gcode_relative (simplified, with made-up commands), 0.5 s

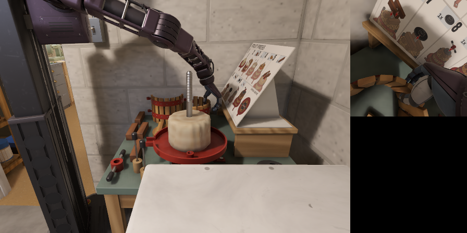R 587 -71 114, -27 12 -96, 89 -36 -29, 28, tips 13 19 104, 18 60 105, 3 59 105, -10 60 102, -23 61 92. Base. Camera 180 -853 423, 27 89 -38, 95 -30 -3

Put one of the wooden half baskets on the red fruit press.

G91 G1 X0.0 Y0.0 Z0.0 A0.0 B0.0 C0.0 S14.0
M100 (thumb) 0.1 5.9 1.0
M100 (index) 0.0 -8.9 0.1
M100 (middle) -0.1 -8.5 -0.1
M100 (ring) 0.0 -8.6 0.1
M100 (little) -0.2 -8.4 0.0
